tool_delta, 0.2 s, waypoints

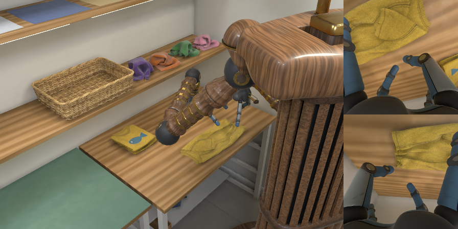R 333 1054 1655, -18 94 27, -98 -17 -5, 60, tips 0 -40 179, 145 0 158, 0 40 179, -146 0 157. L 89 1067 1542, 0 100 0, -40 0 -92, 24, tips 0 22 179, 146 0 158, 0 -21 179, -146 0 157. Base. Camera 1196, -2 55 83, 100 3 0

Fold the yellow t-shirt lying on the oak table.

R500499501500500500501t500501500i500500500m500500500r500500499 L500500500500500500501t500500500i500500500m500500500r500500500 B500500500
